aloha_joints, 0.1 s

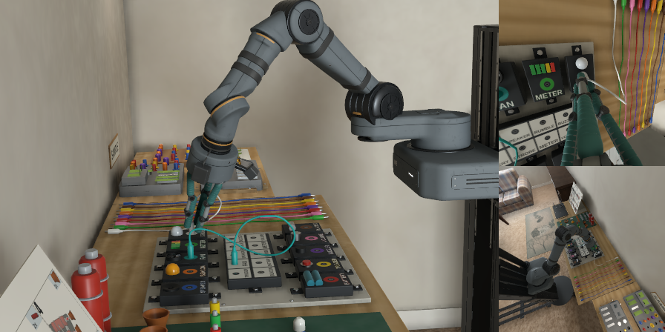R joints -1 -28 41 100 -50 48 5, 638 96 56, 26 -31 -91, 59 -70 41, 15. Torso joints 711. Camera 596 1640 515, -5 -98 -21, -100 6 -3
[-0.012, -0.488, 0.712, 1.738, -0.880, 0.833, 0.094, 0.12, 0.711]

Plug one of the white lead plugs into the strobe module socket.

[-0.012, -0.488, 0.712, 1.739, -0.880, 0.835, 0.094, 0.00, 0.711]
